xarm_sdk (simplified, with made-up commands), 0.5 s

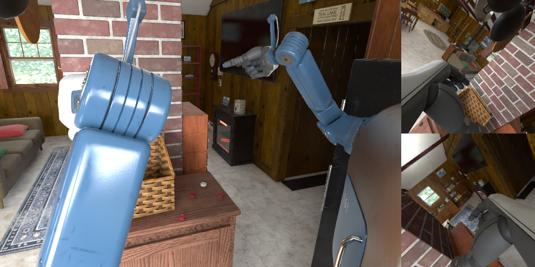R 546 -623 563, 94 -11 -31, -12 -99 -3, 74, tips 22 0 177, 22 129 178, 9 62 106, -14 57 93, -30 55 85. L 627 -11 516, 21 -94 -26, -97 -22 3, 111, tips 22 0 177, 30 -132 178, 6 -133 178, -18 -134 173, -39 -137 151. Camera 282 407 617, 35 -88 -32, -93 -37 2
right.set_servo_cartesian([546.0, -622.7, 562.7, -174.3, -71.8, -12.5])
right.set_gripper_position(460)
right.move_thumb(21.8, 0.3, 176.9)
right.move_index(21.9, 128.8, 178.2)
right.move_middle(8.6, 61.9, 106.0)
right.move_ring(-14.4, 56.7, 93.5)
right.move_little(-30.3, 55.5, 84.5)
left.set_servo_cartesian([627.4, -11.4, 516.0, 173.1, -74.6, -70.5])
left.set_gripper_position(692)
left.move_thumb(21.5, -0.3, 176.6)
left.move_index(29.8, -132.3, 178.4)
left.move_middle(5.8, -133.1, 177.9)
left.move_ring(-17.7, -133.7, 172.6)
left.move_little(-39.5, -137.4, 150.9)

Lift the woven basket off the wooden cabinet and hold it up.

right.set_servo_cartesian([573.3, -622.1, 461.2, -183.5, -62.3, 3.0])
right.set_gripper_position(283)
right.move_thumb(21.0, 19.4, 176.4)
right.move_index(21.1, 107.6, 169.2)
right.move_middle(8.6, 61.7, 106.3)
right.move_ring(-14.6, 56.8, 93.5)
right.move_little(-29.9, 55.4, 84.2)
left.set_servo_cartesian([703.4, -54.5, 472.4, 162.5, -68.2, -57.8])
left.set_gripper_position(449)
left.move_thumb(21.5, -20.7, 176.6)
left.move_index(29.7, -112.1, 178.3)
left.move_middle(5.8, -112.1, 177.9)
left.move_ring(-17.7, -113.0, 172.5)
left.move_little(-39.5, -123.4, 154.7)
